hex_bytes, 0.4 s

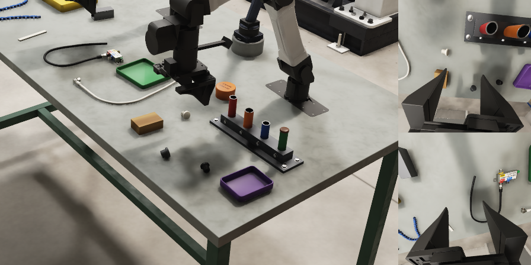R -298 823 1890, 3 100 -2, 53 -3 -85, 75. L 37 831 1408, -2 100 1, 54 2 -84, 75. Camera 941, 3 56 83, 100 -5 0

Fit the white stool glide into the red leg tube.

8008008008008008000008087F87FE8008087D270A
